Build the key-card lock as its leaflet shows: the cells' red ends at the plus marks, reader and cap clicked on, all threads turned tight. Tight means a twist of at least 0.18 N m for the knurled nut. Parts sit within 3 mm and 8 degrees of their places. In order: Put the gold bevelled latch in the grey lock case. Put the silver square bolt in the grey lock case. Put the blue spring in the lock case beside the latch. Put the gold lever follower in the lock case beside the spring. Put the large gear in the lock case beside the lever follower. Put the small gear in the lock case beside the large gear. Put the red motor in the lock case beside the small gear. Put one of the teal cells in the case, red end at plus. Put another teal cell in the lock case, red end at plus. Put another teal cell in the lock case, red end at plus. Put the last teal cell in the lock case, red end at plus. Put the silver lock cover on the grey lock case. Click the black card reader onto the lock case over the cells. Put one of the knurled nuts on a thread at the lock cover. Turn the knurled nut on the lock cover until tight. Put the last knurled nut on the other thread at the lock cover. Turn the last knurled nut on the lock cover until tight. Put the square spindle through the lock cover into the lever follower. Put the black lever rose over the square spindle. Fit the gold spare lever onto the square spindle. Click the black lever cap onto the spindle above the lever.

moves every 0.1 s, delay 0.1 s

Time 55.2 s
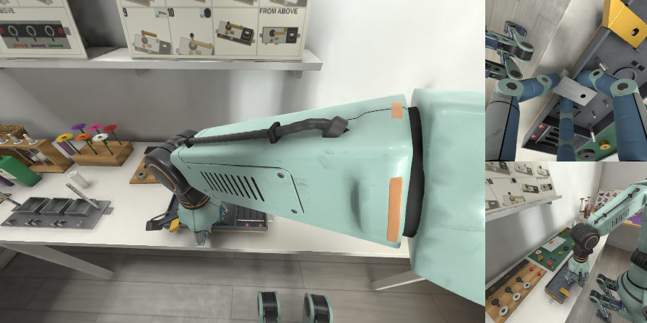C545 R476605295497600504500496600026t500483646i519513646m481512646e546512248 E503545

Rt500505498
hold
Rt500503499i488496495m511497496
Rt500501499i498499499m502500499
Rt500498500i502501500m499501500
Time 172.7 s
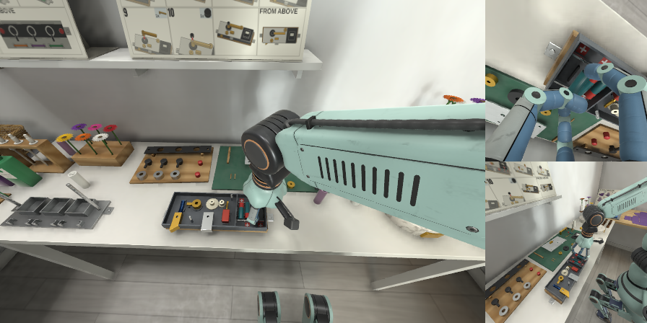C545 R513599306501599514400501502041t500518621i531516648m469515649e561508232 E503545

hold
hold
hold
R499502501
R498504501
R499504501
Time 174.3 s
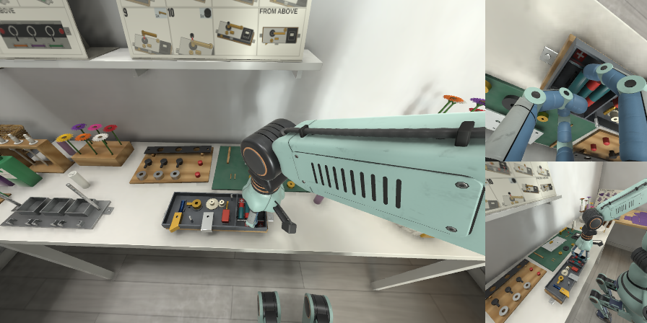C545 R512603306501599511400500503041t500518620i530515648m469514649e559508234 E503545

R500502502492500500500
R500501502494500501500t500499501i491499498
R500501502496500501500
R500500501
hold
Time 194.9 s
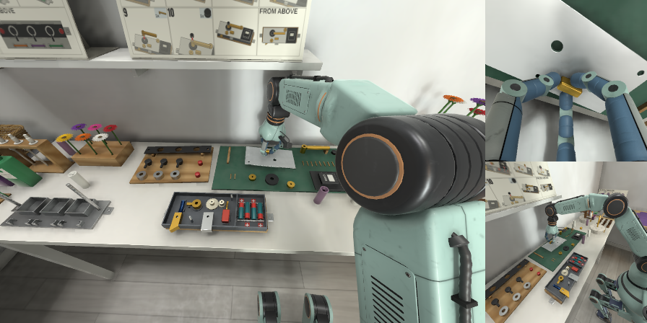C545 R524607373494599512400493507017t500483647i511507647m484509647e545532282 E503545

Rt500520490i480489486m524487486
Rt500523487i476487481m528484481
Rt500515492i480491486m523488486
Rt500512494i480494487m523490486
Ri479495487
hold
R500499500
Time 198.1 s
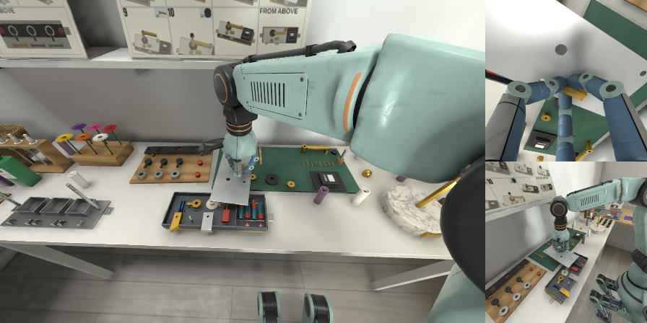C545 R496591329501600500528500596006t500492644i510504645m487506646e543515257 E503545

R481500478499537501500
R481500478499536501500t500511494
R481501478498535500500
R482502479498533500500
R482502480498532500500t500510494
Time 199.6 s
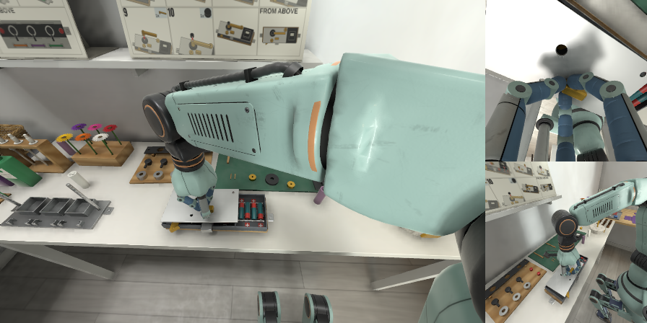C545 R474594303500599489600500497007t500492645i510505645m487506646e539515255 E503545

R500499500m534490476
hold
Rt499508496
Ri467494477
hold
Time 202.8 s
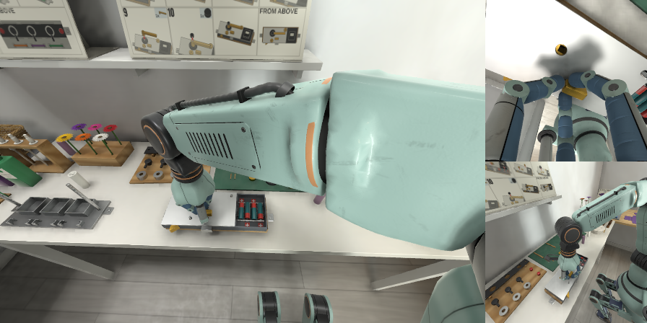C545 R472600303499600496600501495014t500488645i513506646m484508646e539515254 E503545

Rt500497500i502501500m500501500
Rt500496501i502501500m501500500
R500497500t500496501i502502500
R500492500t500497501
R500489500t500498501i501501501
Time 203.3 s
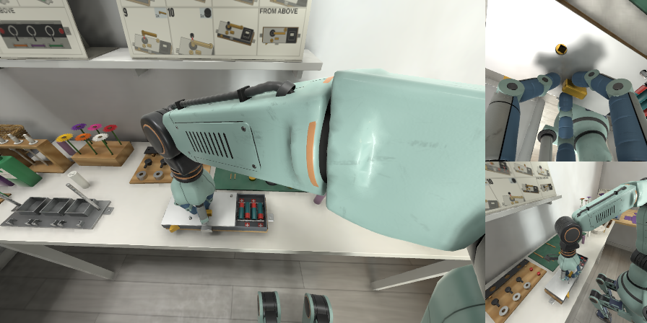C545 R472598303499600496600501495020t500483646i516509646m484509646e539514254 E503545

R500490500
R500494500m500501501
R500497500
hold
hold
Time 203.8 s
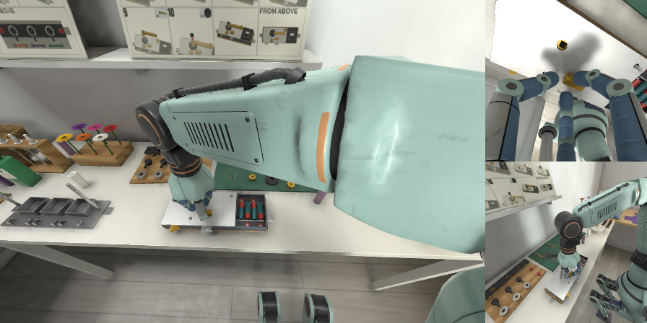C545 R472595303499600496600501495022t500481647i517509647m484510647e539514253 E503545

R504496504500501500500t500497500i503502500m497501500
R509493508501503500500t500485500i513508500m487507500
R516493511501505500500t500479500i518511500m482510500
R523494513501507499500
R529496516501509499500
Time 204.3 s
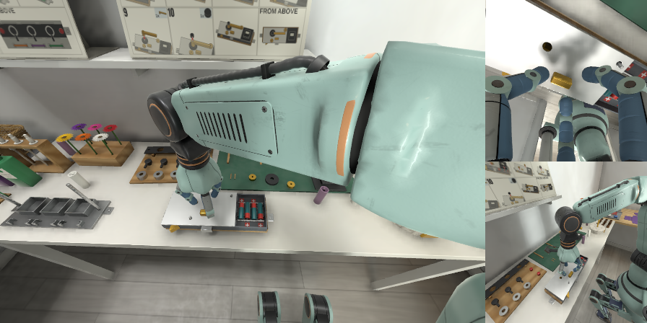C545 R479592308499600497599501488057t500462647i532518647m469518647e542513252 E503545

R535497518501511499500
R540498519501512499500
R544499519501513499500
R548500520501515499500
R551501521501516499500
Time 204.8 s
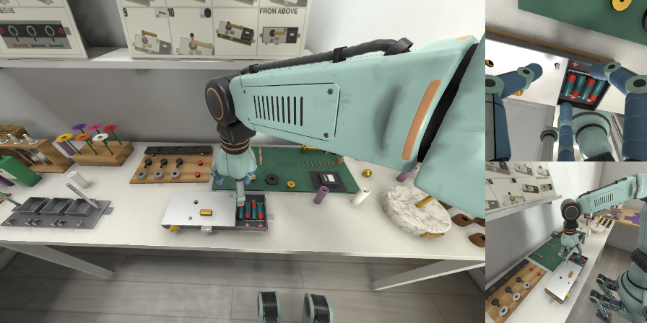C545 R501592318499600499593501464064t500460647i535520647m466520647e549512248 E503545

R553503522501516499500
R553503521501516499500
R555504521500517498500
R556505521500517498500
R555506520500517499500
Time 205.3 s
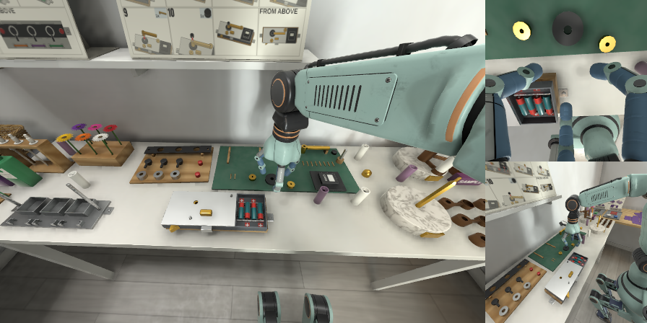C545 R531594330499600499578500437064t500460647i535520647m466520647e552512249 E503545

R552506518501516499500
R551507517501515499500
R549507515500514499500
R546508512500513498500
R542509510500512498500
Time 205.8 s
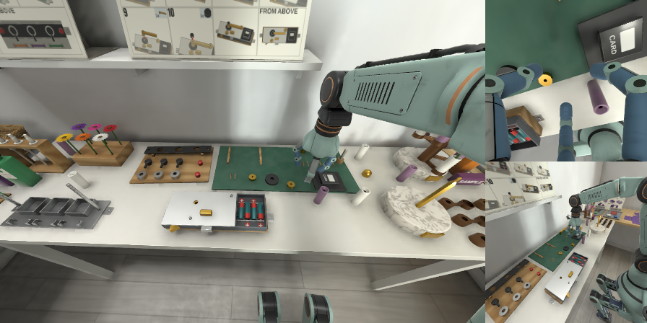C545 R558597338499600499557500418064t500460647i535520647m466520647e554514255 E503545

R536510506500509499500
R532510503501507499500
R525509500501506499500
R518507498
R509504499500501499500
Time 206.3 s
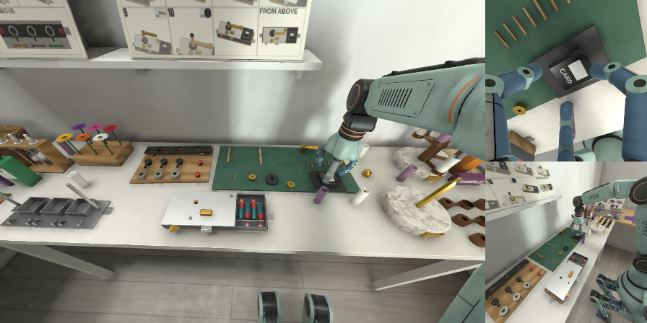C545 R573602340500600500546500411064t500460647i535520647m466520647e557515258 E503545

hold
hold
R500500500
hold
R500503499500500501500
R501505498
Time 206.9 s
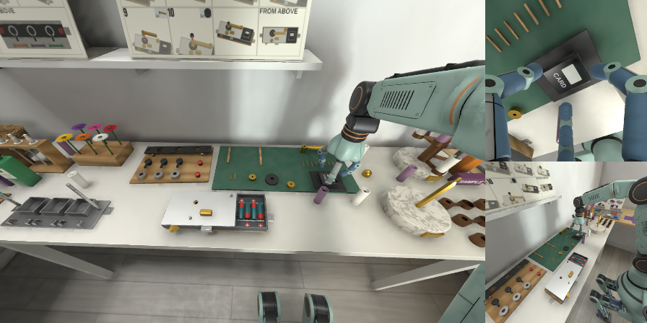C545 R574603340500600500546500411064t500460647i535520647m466520647e557515258 E503545

R501508499
R500510500
R500510500
R500508500
R500506500
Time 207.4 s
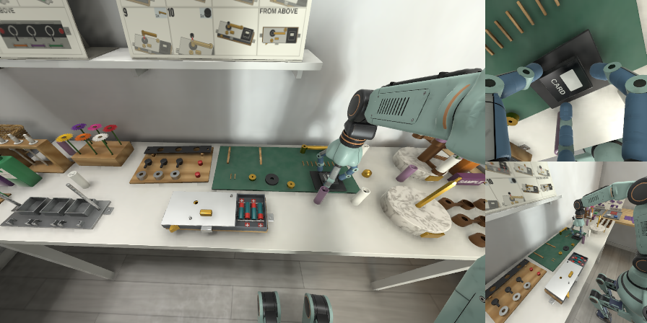C545 R574607339500600500546500411064t500460647i535520647m466520647e557516259 E503545

R500505500
hold
hold
R500501500t500505500i496497500m505497500
hold
Rt500505500i495498500
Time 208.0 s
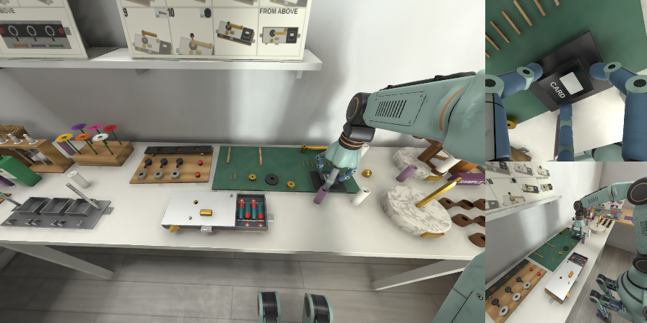C545 R574608339499600500546500411061t500462647i534519647m466519647e557516260 E503545

Rt500500499i495498500m505497500
Rt500499500i495498500m505497500
Ri499500500m505497500
Rt500501500i498499499m502499499
Rt500511497i487492495m514493495
Rt500520493i475486489m525486488
Rt500526490i468482484m532482483
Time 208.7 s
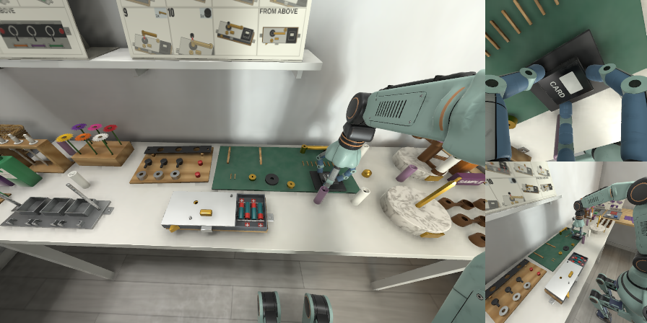C545 R574609339499600500546500411052t500464646i529516646m471517646e557516260 E503545

Rt500524491m530482484
Ri471484485
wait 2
R500497500
R500494500
R500491500
R499489500
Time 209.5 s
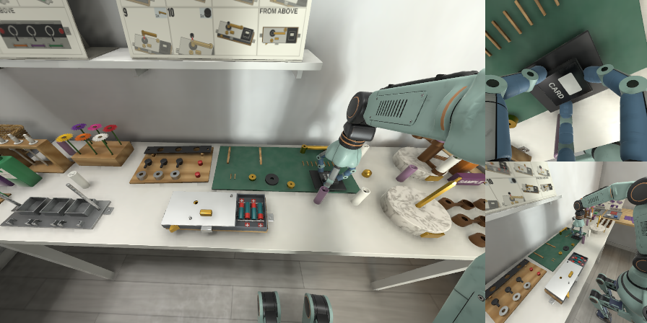C545 R574607339500600500546500411049t500465646i528515646m472516646e557516259 E503545

R492486501500497500500
R485484502500493500500
R477484501500488500500
R470485498500483501500
R464487494500477501500
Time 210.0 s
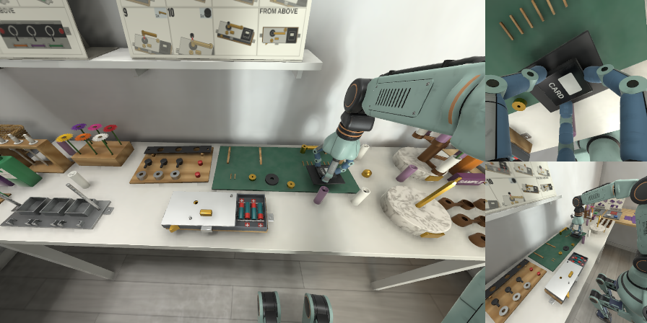C545 R566599340500600500558500418049t500465646i528515646m472516646e555514256 E503545

R460490489500473500500
R457493484499470500500
R455494480499468500500
R454496477500467501500
R453497475500466501500
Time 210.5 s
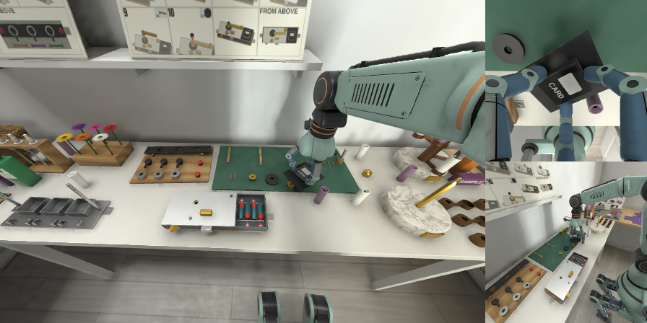C545 R544595332500600500592499460049t500465646i528515646m472516646e553511247 E503545

R455498473500466501500i471485485m529481484
R455500472499467501500
R458501473499469500500
R460501474500472500500
R465502476499476501500
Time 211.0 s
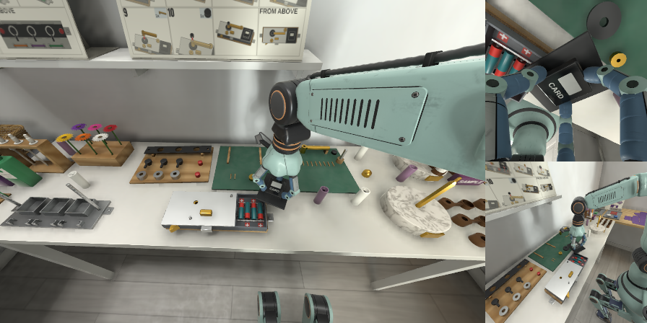C545 R520594317501600500598499520049t500465646i527516646m472516646e554509240 E503545

R469502478499480501500
R475502482499486501500
R481501487499491501500
R490501493
R497500497500499501500
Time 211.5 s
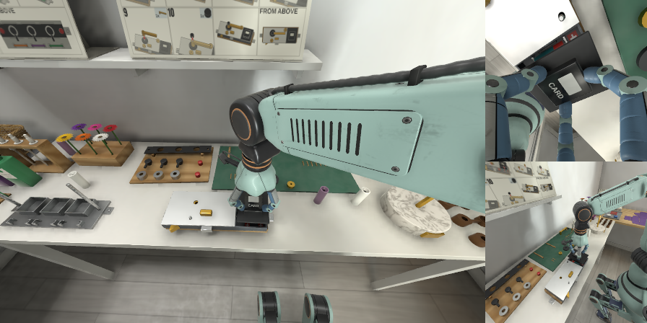C545 R506595307501600500588499547049t500465646i527516646m472516646e555509240 E503545

hold
R500500500
hold
hold
hold
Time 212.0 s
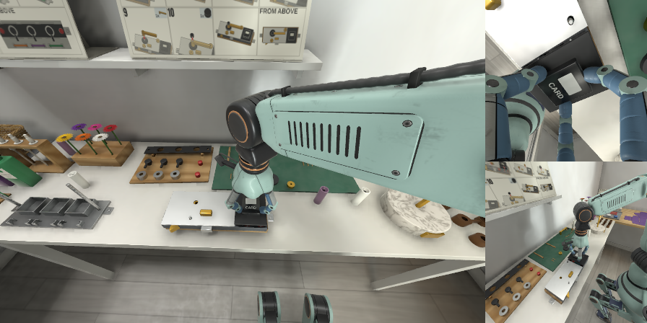C545 R506595307500600500588500548049t500465646i527516646m472516646e555509240 E503545

R500501500
R501502501
R501503501
R501504501
R501504501
R501504501
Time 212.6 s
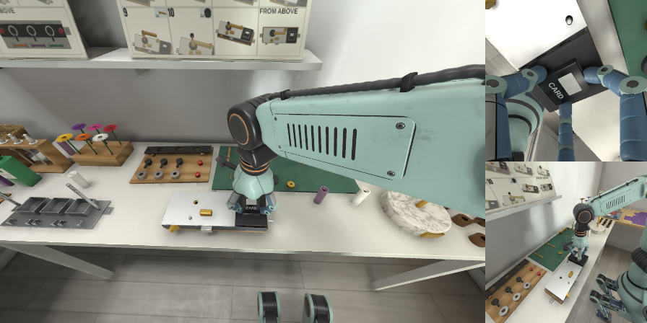C545 R506597307500600500588500548049t500465646i527516646m472516646e555509240 E503545

R500504500
R500503500
R500503500
R500503500
R500502500
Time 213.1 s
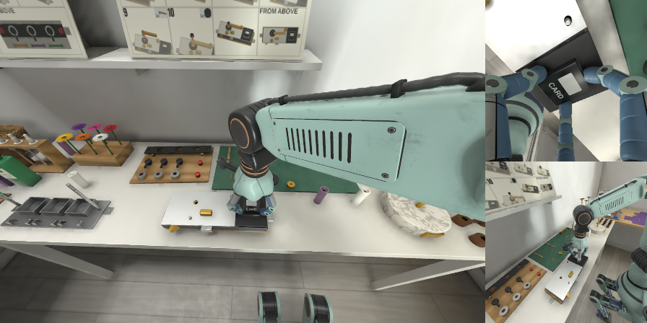C545 R506599307500600500588500547049t500465646i527516646m472516646e554509241 E503545

R500502500
R500502500
R500502500
R500503500
R500504500
Rt500524491m529482485
R500505500
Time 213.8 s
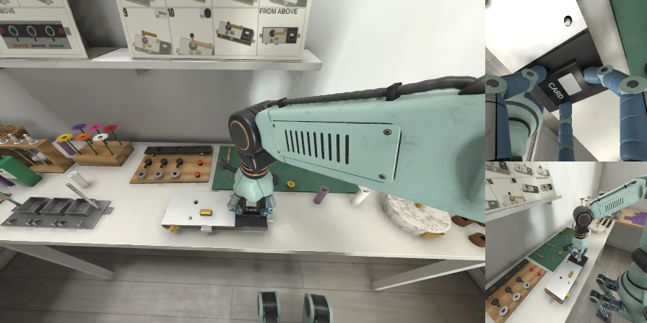C545 R506600307500600500588500547049t500465646i527516645m472515646e554509241 E503545

R500505500
hold
hold
R500502500
R500499500
R500498500
hold
R500498500
hold
hold
R500500500
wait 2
Ri473484486
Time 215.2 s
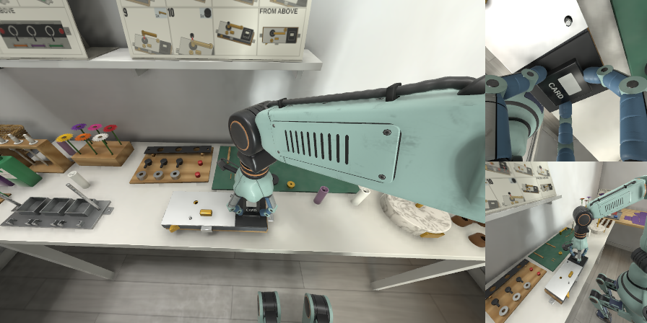C545 R506600307500600500588500547051t500465646i527516646m471516646e554509241 E503545

Rt500515495i483490493m519488492
Rt500503499i497498499m503498499
Rt500498500i501501500m499501500
Rt500497500i502501500m498501500
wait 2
R500499500
R500495500t500502500
R500491500
R500491500
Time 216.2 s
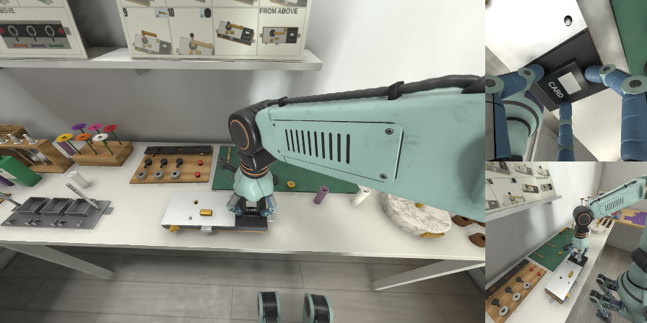C545 R506598307500600500588500547055t500463646i529517646m469517646e555509240 E503545

R500494500t500500501i503502500m498501500
R500497500t500499500m498502500
Rt500498501i503502501
hold
hold
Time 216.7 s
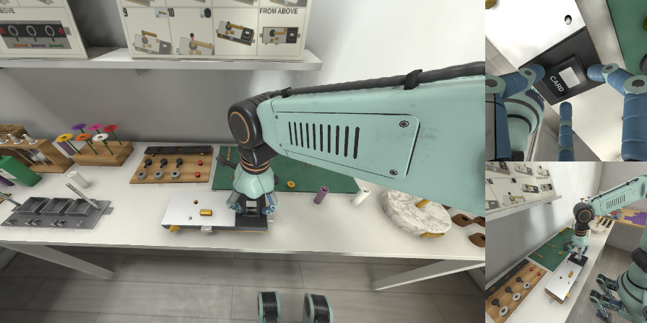C545 R506596307500600500588500547060t500462647i533519647m467519646e555509240 E503545

R501497511500501500500t500510500i492495500m508496501
R503495522499503500500t500513500i490494500m510495501
R503497530499506500500i490494500m510495500
R503501535500508500500t500507498i492495497m508495497
R503507538501509499500t500502500i497498500m503498500
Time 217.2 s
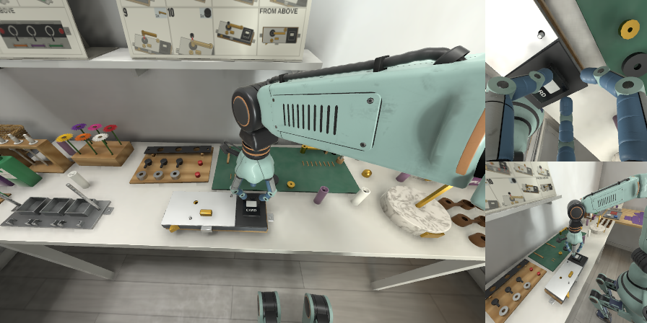C545 R508595319500600499592501540036t500474646i522513646m477513646e550511248 E503545

R502512540501510499500
R501515538501510500500t500499501
R501517535501508500500
R501516529501506500500
R501514522501504500500
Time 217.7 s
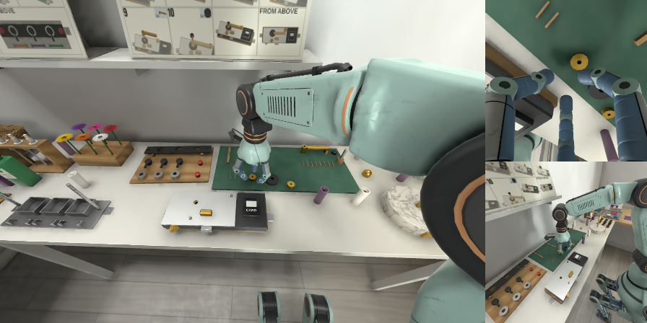C545 R508603339500600499597500525034t500475647i522512647m478513647e543518263 E503545

R500508512501502500500
hold
R500500500
hold
hold
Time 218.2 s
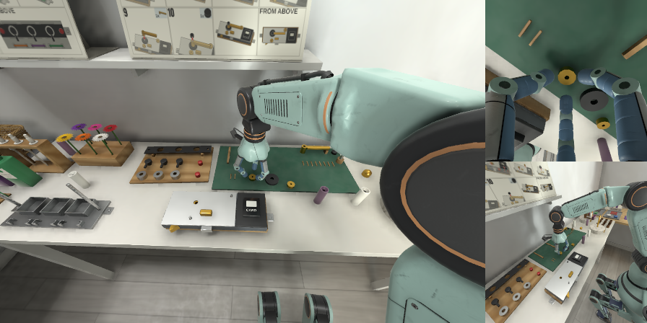C545 R508605342500600500597500523034t500475647i522512647m478513647e543520266 E503545

R501502500
R502505500
R501507500
R500509499
R500510499
R500509500
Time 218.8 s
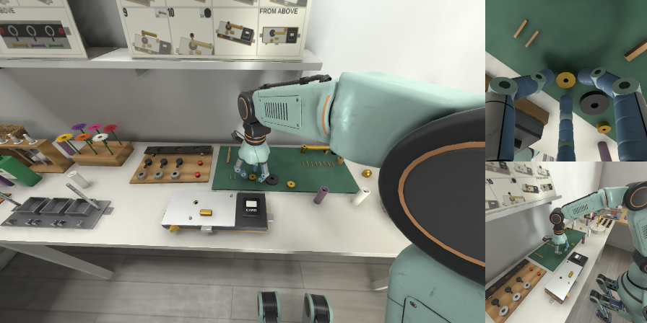C545 R509608342500600500597500523034t500475647i522512647m478513647e542520266 E503545

R500506500
R500503500
R500501500
hold
hold
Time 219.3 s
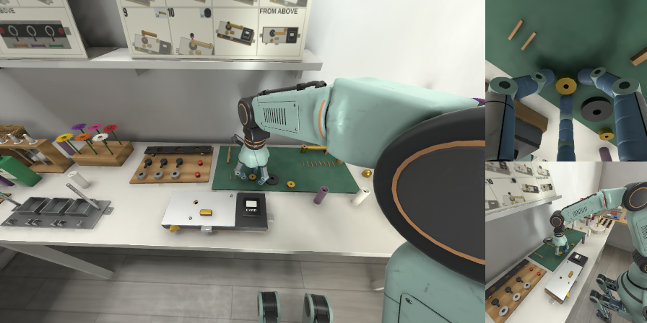C545 R509611342500600500597500523034t500475647i522512647m478513647e542521267 E503545

Rt500505500i495497500m505497500
hold
Rt500506500i495497500m505497500
Rt500506500i495497500m505497500
Rt500506500i495497500m505497500
Rt500502499i498499499m502499499
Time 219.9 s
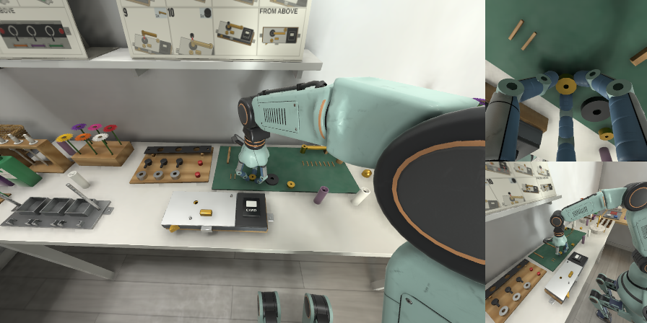C545 R509610342500600500597500523021t500482648i516510648m484509648e542520267 E503545

Rt500505497i493496496m507496496
Rt500509495i488493493m512493493
Rt500512494i485491491m515491491
Ri486491492m514492492
hold
hold
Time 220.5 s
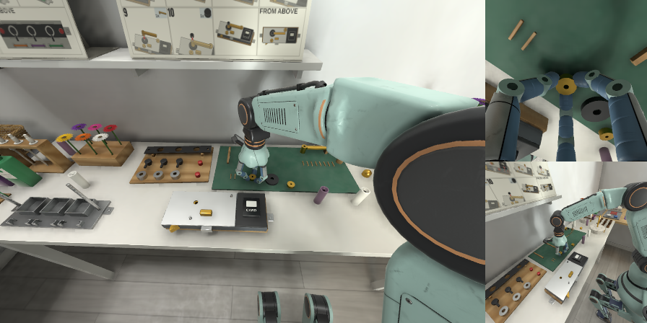C545 R509611342500600500597500523019t500482646i516509646m485509646e542520267 E503545

R500498500
R500496500
R500493500
R499490499
R494488495500499500500
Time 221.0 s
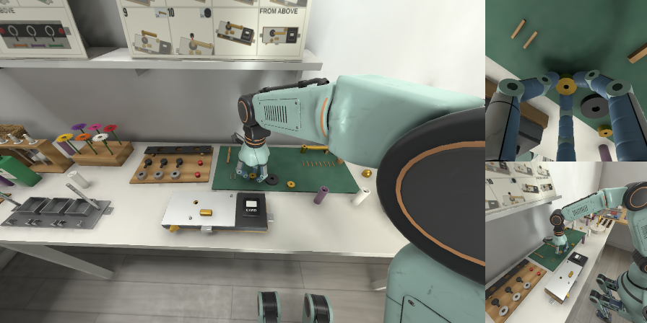C545 R509608342500600500597500523019t500482646i516509646m485509646e543520266 E503545

R487487490500497500500
R481486485500495500500
R477485481500493500500
R473485478500491500500
R470485475499490500500
